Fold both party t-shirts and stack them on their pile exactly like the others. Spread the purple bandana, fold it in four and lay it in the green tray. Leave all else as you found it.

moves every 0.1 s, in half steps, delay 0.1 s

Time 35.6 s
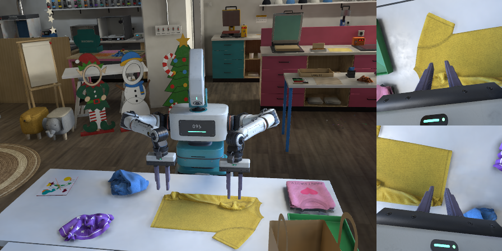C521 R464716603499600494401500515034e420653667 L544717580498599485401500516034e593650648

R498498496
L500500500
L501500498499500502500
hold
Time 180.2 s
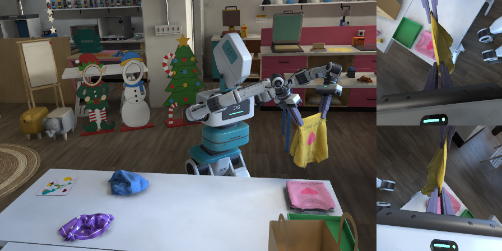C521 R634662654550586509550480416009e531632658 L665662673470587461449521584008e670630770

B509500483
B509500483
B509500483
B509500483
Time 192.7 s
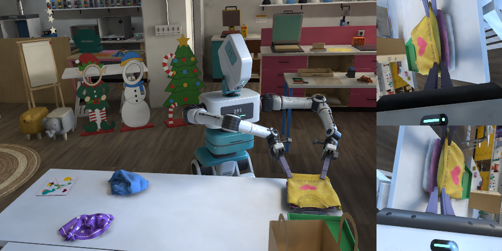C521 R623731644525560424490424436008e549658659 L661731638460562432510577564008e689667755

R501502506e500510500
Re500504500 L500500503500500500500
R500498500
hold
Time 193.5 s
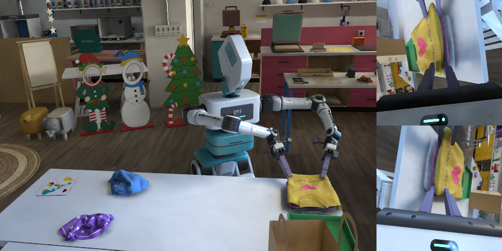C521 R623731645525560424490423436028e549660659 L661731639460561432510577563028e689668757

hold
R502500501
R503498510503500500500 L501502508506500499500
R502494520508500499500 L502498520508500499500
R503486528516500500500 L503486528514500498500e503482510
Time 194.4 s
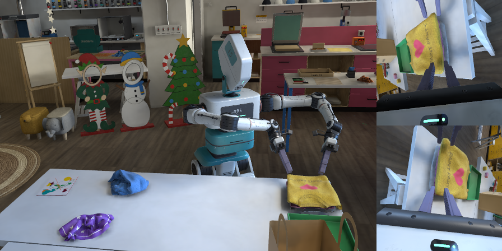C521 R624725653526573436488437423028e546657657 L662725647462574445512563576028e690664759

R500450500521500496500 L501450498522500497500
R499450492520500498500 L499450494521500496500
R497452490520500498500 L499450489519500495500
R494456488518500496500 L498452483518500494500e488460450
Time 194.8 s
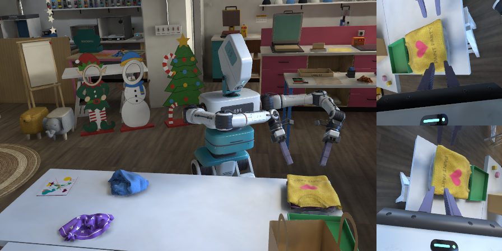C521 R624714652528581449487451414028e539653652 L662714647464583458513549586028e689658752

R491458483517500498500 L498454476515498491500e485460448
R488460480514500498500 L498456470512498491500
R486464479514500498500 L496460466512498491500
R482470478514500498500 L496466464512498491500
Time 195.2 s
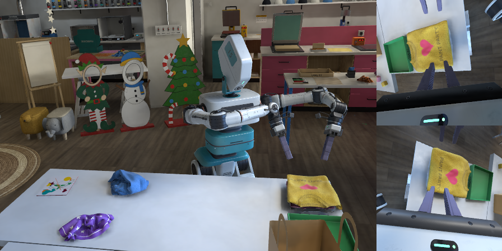C521 R622705649530586460486462408028e532651649 L662704641470589467515539591028e686650740

R479474476512500497500 L495468458509498492500
R479476476511500499500 L495470455509498492500
R479478476511500499500 L495474455509498492500
R477482472511500499500 L496476454509498492500
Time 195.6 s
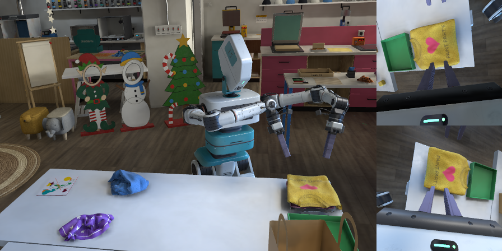C521 R617699644532590468486472405028e525650646 L660697632476594474516530594028e679644726

R474486472511500499500 L494480452508496493500
R477490474511500499500 L493484454508496493500
R480492477508502499500 L496488459507498495500
R484494482506502499500 L497492468504500495500
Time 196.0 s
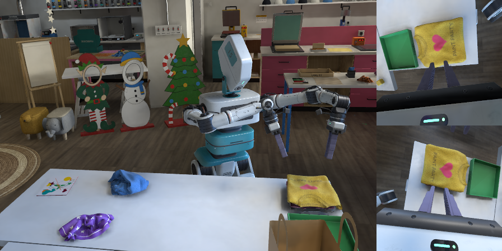C521 R612696638533591476485480403028e518652644 L659692622481596480515523596028e668641711

R489498489503500500500 L497494478502500497500
R494500495503500500500 L499496489
R498500499
hold
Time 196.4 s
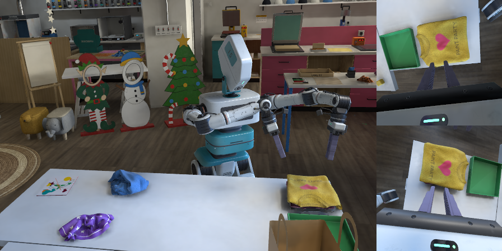C521 R609695636533592479485483403028e515652643 L658691618482597482515521597028e661641703

hold
R506502505497500500500 L503502510e512492517
R511504511494500501503 L504506521496500502503
R518506519493500502500 L507510533493500505500
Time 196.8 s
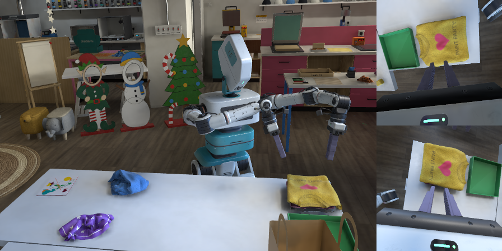C521 R610695636533592477485482403028e516652643 L659692619483597481515521596028e662641704

R523508523490500503504 L508514542492502507504
R527512527489500501500 L506520548491502505500
R528516529487500500500e533490513 L505524552489502507500
R528522529486500502500 L505526552490502510500
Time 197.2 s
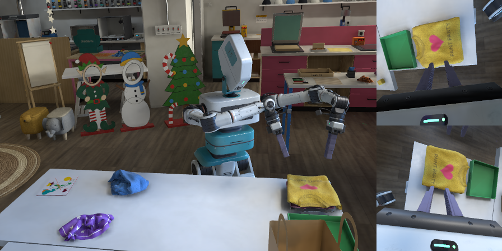C521 R616698642532590471485474405032e522651645 L660696629479594475515528595032e674642718

R528526529486500502504 L506530551490504510504e540524572
R525532527486500502500 L507538546490504510500e533524571
R521536524486500502503 L505540542487504510503
R519540525485500503500 L505544539487504510500
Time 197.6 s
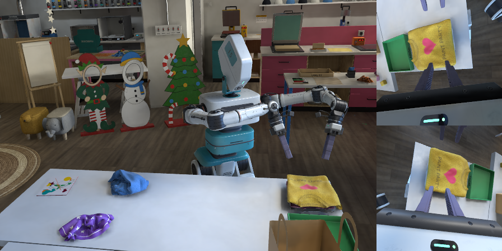C521 R622704648530587461485463408039e530650648 L662703640471590467515538591039e684647734

R514542524483498502500 L504548534487502510500
R511546519480498502500 L502552527483502509500
R508550516478500503500 L501554521479502507500
R505554514475500503500 L503556515478502506500
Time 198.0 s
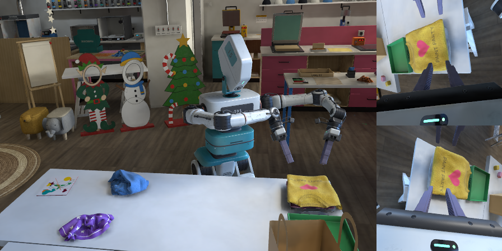C521 R625714652528581449487450414039e538653652 L663714646464583457514550585039e688656749

R499554507473500505500 L501554508475500506500
R498550496473500505500e537512527 L497550495471500505500
R498544483472500503500e533512526 L498544483471500505500
R497536472475500503500e520530513 L498536473475500503500e500516503
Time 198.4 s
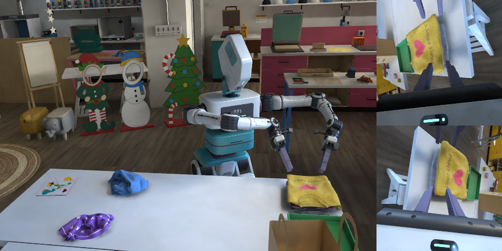C521 R625725653526570433489433426039e547656657 L662726647461571441512567573039e690664760

R495530468480500502500e507544501 L496530466480500502500
R495524471488500503500 L495522471487500500500e500510480
R496518479493500502500 L498518480493498499500
R499508489497500500500 L499510489
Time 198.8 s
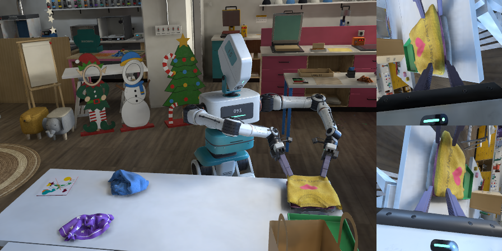C521 R624732646524561424490424436039e549663659 L662732641460562433510576564039e690667758

hold
hold
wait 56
R502498497500500500495 L500498497500502500495
R506496492500500500489 L499496494500502500489
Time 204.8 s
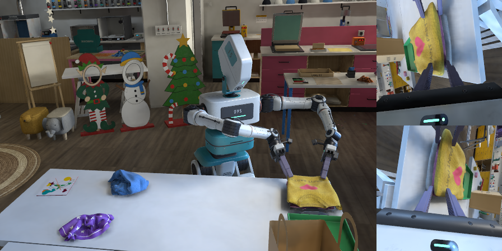C521 R624732645524560424490423436039e549664658 L662732640460562432510577564039e689668757

R507496491 L499498492
R506500489500500500483 L497500490499500502492
R503504492 L498504493
R501506493500500500490 L498506493500500500493
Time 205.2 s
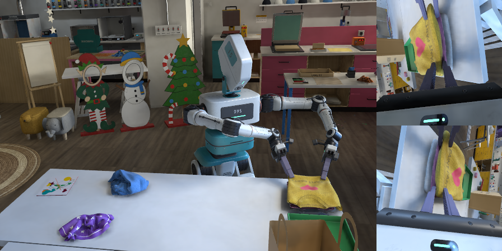C521 R625732644524560424490423436022e549664658 L661732638459561432510577563021e689668755

R501506496500500500490 L498506496
R501506498500500500494 L500506500500500500493
R502506504500500500494 L500508503500500500493
R501506506 L501510506
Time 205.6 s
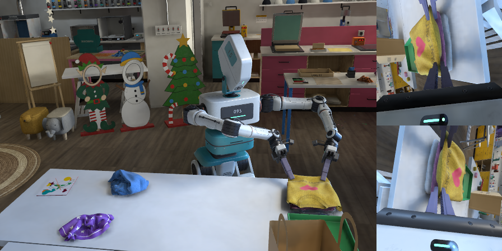C521 R625733643524560424490423437009e549665658 L661732637460561432510577563009e689668755

L501510506503500500500
hold
L500508503503500500495
hold
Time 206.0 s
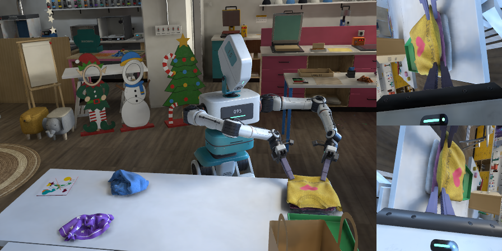C521 R625733643524559423490423437009e549665659 L661733637460561431510577563009e689668755

hold
hold
L501510506
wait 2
R501494498503500500500 L502500501506500499500
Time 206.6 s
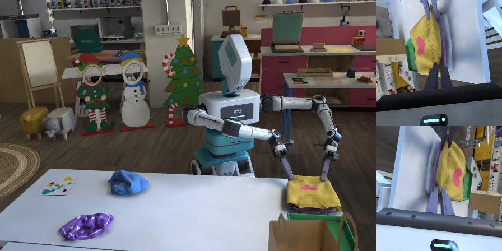C521 R625733643524559423490423437009e549665659 L661733637460560431510578562008e689669755

R501480493e491482493 L501488496507500501500
R498466483506498499500e484470488 L499474489508500499500
R497456478508500499500 L499458482508500499500
R495446473508500499500 L497448475508500499500
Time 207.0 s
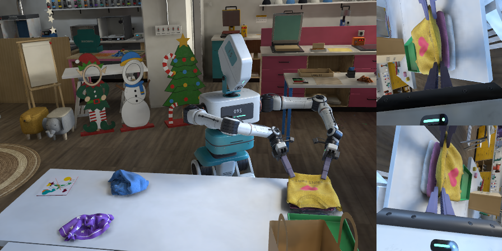C521 R625728641525562425490425435008e547661657 L661728635460564434510574566007e689666753

R495440468507500498500 L496444469508500499500
R494440465506500499500 L496444466508500499500
R496442464506500499500 L494444465507500498500e492470458
R494444462506500499500 L494444462504500498500e489464459
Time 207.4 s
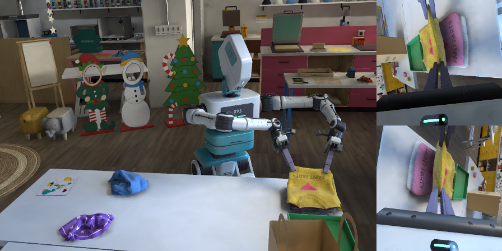C521 R624715634525566429489429430008e540655653 L660716629460568439511570571007e688662746

R494444462506500499500 L494444459506500499500e487472455
R495446461504500498500 L495446458506500499500e484474452
R495446458504500498500 L495448458506500499500
R493448454 L493448454
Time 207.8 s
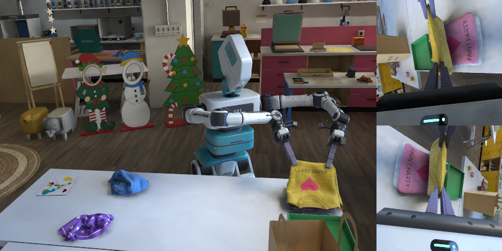C521 R622703625526568432489432428008e534649650 L659704620461571442512567574007e685655736

R493448454 L491450453
R493452451e486476499 L493452451
R494454449500500500500 L494454449
R492452448 L492454448
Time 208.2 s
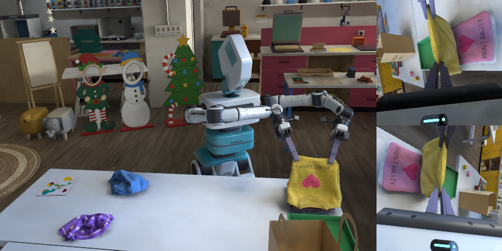C521 R621691614526569432489433427008e529645649 L657693609461572442512566574007e680651724

R491452450 L492454448
R494450452 L494450449
R495448455 L494450452
R494444465 L494444462
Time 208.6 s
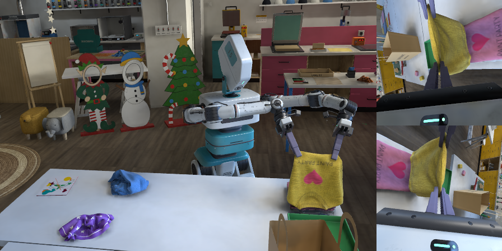C521 R619680604526569433489433427008e527641649 L655682598461572443512566574007e671647711

R494440475 L498440473
R499440492 L500440490
R502446504 L500446503
R503456512 L503456510
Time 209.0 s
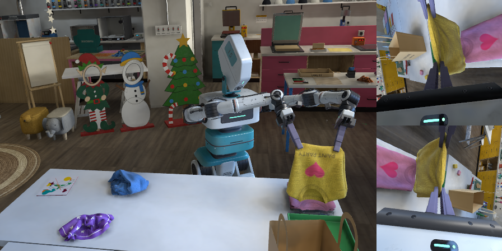C521 R618668599526569433489433427008e527637651 L654669594461572442512566574007e660643702

R501470511e506478512 L504470511
R501486506 L502486507
hold
hold
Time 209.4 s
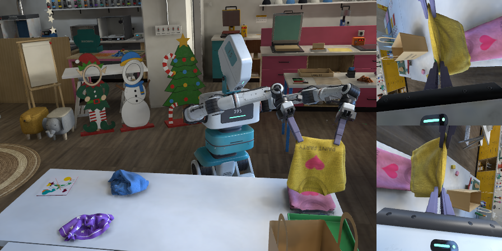C521 R619662601526569433489433427008e528633653 L655664595461572442512566574007e659640702

hold
hold
hold
hold
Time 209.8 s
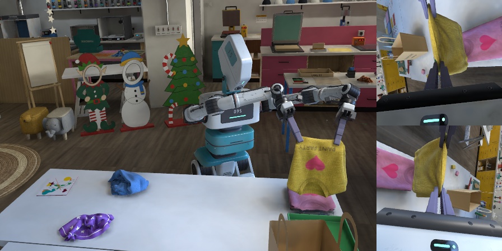C521 R619662601526569433489433427008e528633653 L655664595461572442511566574007e659640702

hold
hold
B499500501
R500498500 B492500509
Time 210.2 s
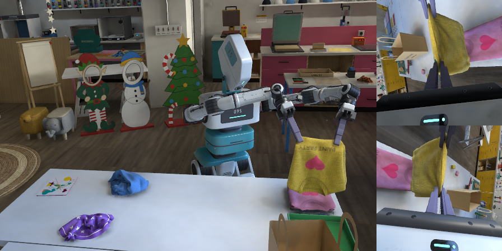C521 R619662601526569433489433427008e528633653 L655664595461572442511566574007e659640702

B479500525
R502496507500500500500 L503496505 B465499542
L505494509 B455498554
B448497562
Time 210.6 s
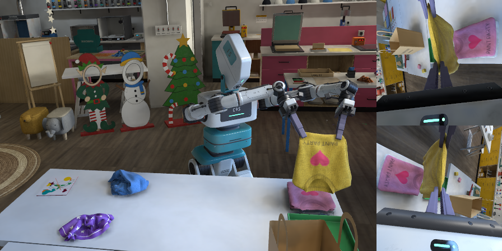C521 R628662618532569436496433426008e532633660 L665664616466572439504566575007e659640718

R500498500 B446496565
B448497562
B455498553
L500502497503500500500 B466498541
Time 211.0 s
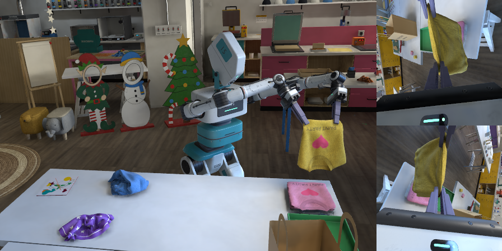C521 R642662657544569443510433426008e540633679 L679664662479571433490566574007e654640761

B480499525
R498504493 L498504493 B494500507
L499504494 B500500493
L499504494 B498500482
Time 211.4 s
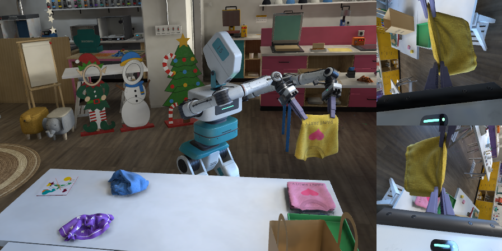C521 R644662670547569445514433427008e542633688 L680664676483572433486566574007e648640778

B494500472
R496496502 L497496500 B491500462
R497498498 B490501454
L497500498 B488501446
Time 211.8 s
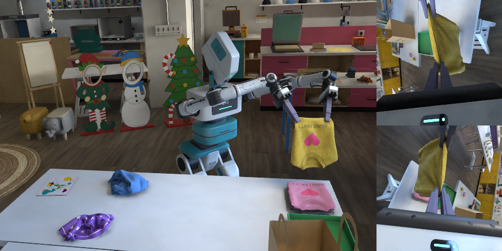C521 R631662661542569441507433426008e532633689 L667664664476572435493566575007e645640769

L498500499 B486501438
R497500500 L498498499 B485501432
B485501427
B484501424
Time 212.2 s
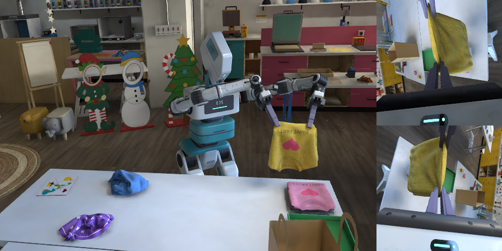C521 R601662648530569434492433426008e511633695 L637664644464572441508565575007e636640753

L500500500 B483501423
R499498502500502500500 B483501423
B484501423
B485501426
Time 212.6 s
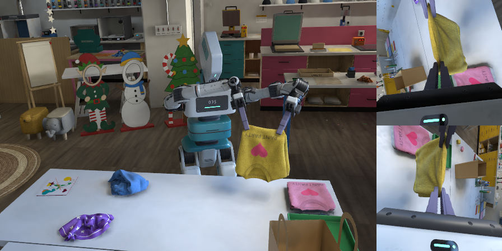C521 R562662642513569429474433430008e486633708 L596664629451572451525565571007e621640735

B485501430
B486501435
B488501442
R503500500 B490501450
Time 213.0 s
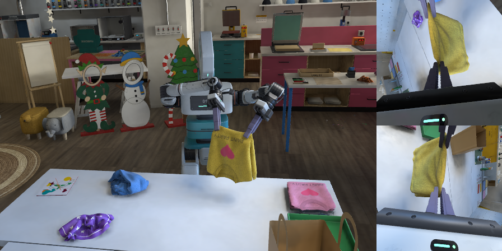C521 R527662644498569428460433437008e466633725 L558664624442572462540565564007e604640721

L503500500 B491500459
B493500468
L503498500 B495500478
R503500500 L503500500 B498500488
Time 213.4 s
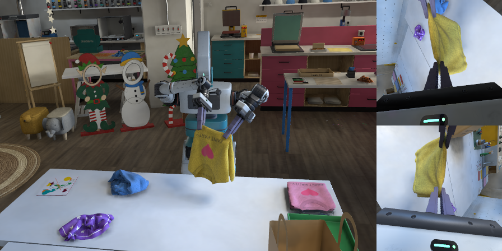C521 R508662648489569429453433442008e457633737 L537664625438572469547565559007e593640716

L504500501e508494503
R503500500 Le505494504
hold
hold
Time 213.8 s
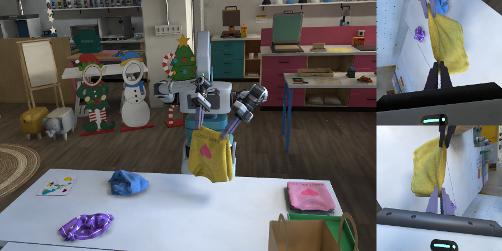C521 R507662649488569429452433443008e456633739 L535664625437572470548566559007e592639715

hold
R500500500
hold
hold
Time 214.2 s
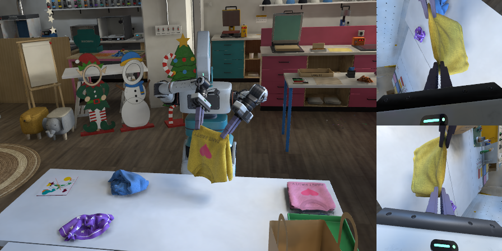C521 R507662649488569429452433443008e456633739 L535664625437572470548566558007e592639715

hold
hold
hold
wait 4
R495506503500496500500 L498506506500496500500
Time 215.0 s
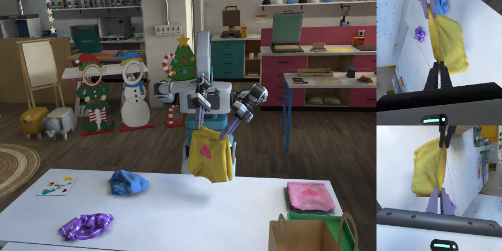C521 R507662649488569429452433443008e456633739 L535664625437572470548566558007e592639715

R487516507500492500500 L495514516500492500500
R480526512500488500500 L493520528499488502500
R476532517502486501500 L489526537499486502500
R474536520502482501500 L485532545500484503500
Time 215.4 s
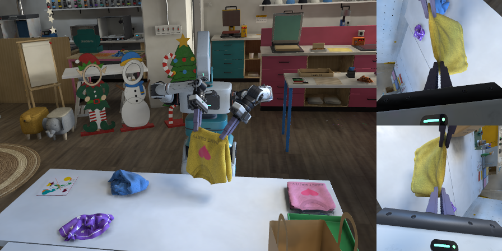C521 R504666650492569428456433440008e449635739 L534667628439572466544566561007e603639718

R472540523502480501500 L485536549500482503500
R472540526502480501500 L487536553500482503500e548484533
R476538527500480503500 L485536555502482501500
R478538528500482503500 L485536555502482501500
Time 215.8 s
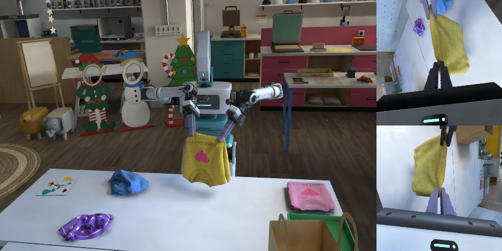C521 R498674655502570428466433434008e434640742 L531674638443570457533567566007e617637725

R479538530502484501500 L487536553502484501500
R481538531503486500500e453516521 L489536553502486501500
R483536532502486501500 L489536553501486498500
R486534535500484500500 L491536554501486498500
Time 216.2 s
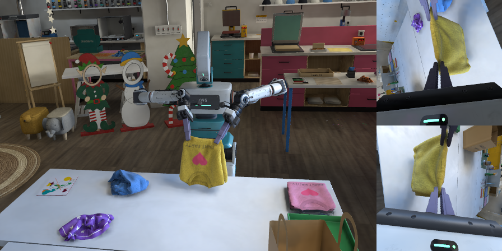C521 R494683662510570429475433430008e422645746 L529682650448570451524567570007e622633730

R489532537500484500500 L491534557502486501500
R491526541500486500500 L496528558502486501500e511498509
R495522545502488501500 L499520560500486500500
R499516550502490501500 L502516562500488500500
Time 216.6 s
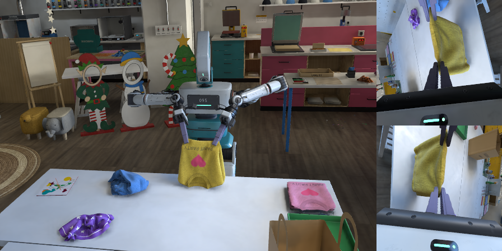C521 R491689670518570431483433428008e413650752 L527690663454570445517567572007e624630733

R504512554501494498500 L506512563
R507508559 L508508562503498500500
R509508563 L509506560
R507504559502502501500 L508506555500502500500
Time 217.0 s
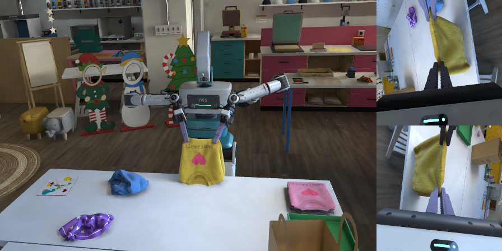C521 R492692682522570432487433427008e408651756 L528692677457570443513567573007e628630736

R506502551502504501500 L505504545500504500500e519500518
R508502539500504500500 L505502532502506501500e514498518
R506502528500504500500 L503502522e511502511
R502500514 L501500511
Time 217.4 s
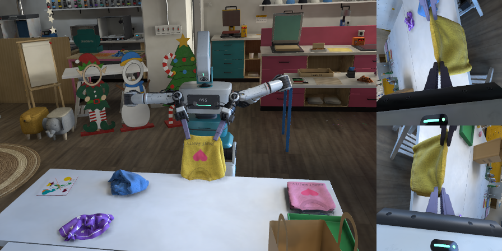C521 R494693694520570431485433427008e407650757 L530693687455570444515567573007e632630740

hold
R500500500
hold
hold
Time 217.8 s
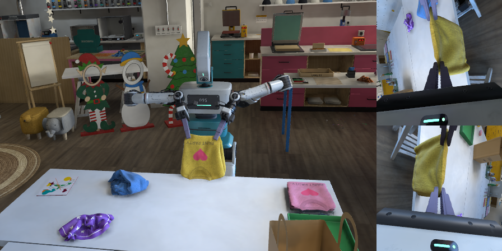C521 R494693695519570431484433427008e408650757 L530693688455570445515567573007e632631741

hold
hold
hold
hold
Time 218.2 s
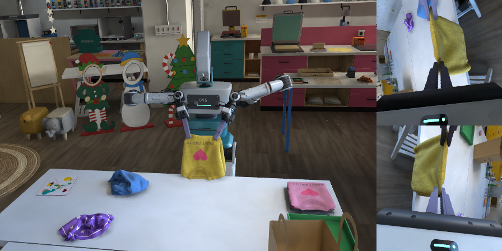C521 R494693695519570431484433427008e408650757 L530693688455570445515567573007e632631741

hold
hold
R500502500
R500508503 L500508503
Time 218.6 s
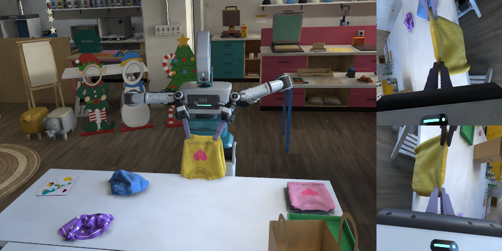C521 R494693695519570431484433427008e408650757 L530693688455570445515567573007e632631741

R501518506 L501518506
R501530506500498500500e496508502 L501528508500498500500
R502538504500496500500 L501536508
R500544503500496500500 L501544506500496500500
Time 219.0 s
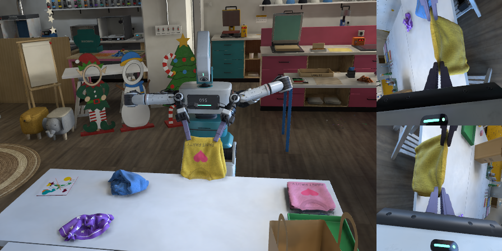C521 R494697696519570431485433427008e407651757 L530697689455570445515567573007e632632740

R498550499500496500500 L500550503500494500500
R498552493500496500500 L500552500
R499550489500494500500 L500550497500496500500
R498548486 L499550492e486520476
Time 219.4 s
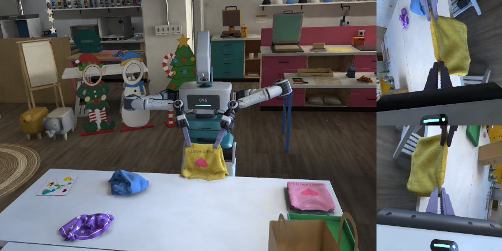C521 R494708696522570432487433427008e406657757 L530707690457570443513567573007e630637735

R496546482 L498548486
R496544479 L498546480e492534478
R497542475 L497542472e496544479
R496538469 L497536465e495536483
